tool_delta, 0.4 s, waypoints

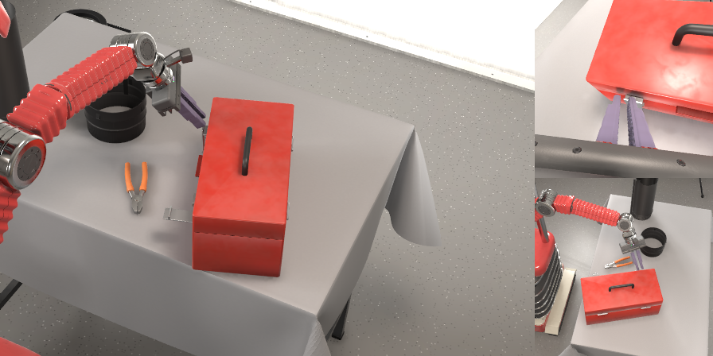R -72 1353 1605, 51 83 21, 5 21 -98, 13. Camera 2416, 5 69 72, 100 -7 0

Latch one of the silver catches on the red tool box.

R500502488499500500501
